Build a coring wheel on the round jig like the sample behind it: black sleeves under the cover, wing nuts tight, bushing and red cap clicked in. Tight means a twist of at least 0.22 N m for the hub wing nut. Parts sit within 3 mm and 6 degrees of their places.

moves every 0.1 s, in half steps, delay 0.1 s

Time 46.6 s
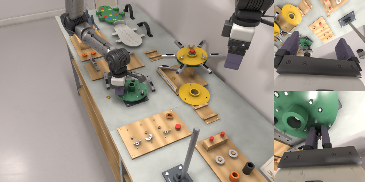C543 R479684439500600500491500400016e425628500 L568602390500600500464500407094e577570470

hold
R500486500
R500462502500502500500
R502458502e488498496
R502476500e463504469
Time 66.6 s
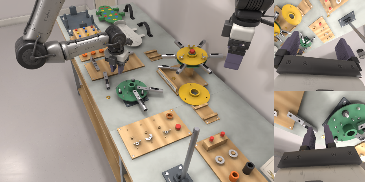C543 R473672464499600505594503467026e402621424 L568602390500600500464500407094e577570470

R443514533504436500500
R445518533504436502500
R452520527502446502500
R472524516500466502500
R488524508500486500500
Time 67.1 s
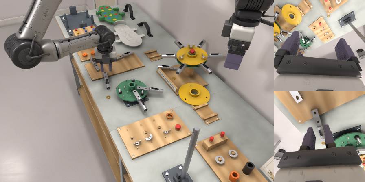C543 R459676472495600506598504521026e399616419 L568602390500600500464500407094e577570470

R498514502502496500500
hold
hold
hold
R500514502502500498500
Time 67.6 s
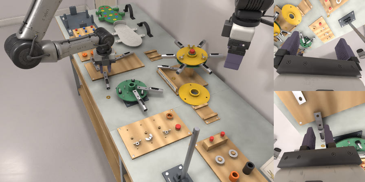C543 R459679473495600507597504524026e400616419 L568602390500600500464500407094e577570470

R498530502504500496500
R498540502
R498542502502500498500
R500538504
R500528502
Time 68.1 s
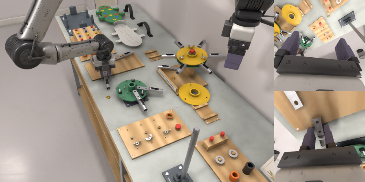C543 R458687473497600509597501524026e400616419 L568602390500600500464500407094e577570470

R500516500
hold
hold
R500500500500500500474
hold
hold
